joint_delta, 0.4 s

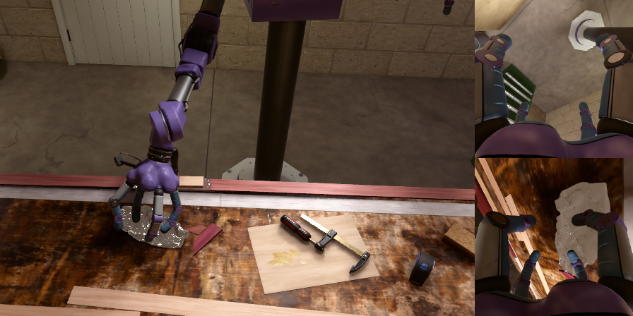R joints 59 20 34 20 -70 -99, 870 -590 43, 50 -31 -81, -12 90 -41, 99, tips 0 -60 179, 60 0 179, 0 59 179, -60 0 179. L joints 24 136 128 -71 103 -96, 329 364 399, 0 0 -100, 0 -100 0, 195, tips 0 110 179, 110 0 179, 0 -110 179, -110 0 179. Camera 1569 -492 942, -71 14 -69, 16 99 4

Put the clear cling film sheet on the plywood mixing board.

R497498487492520496477t500512497i484501496m500483496r517500496 L499501500501499500500
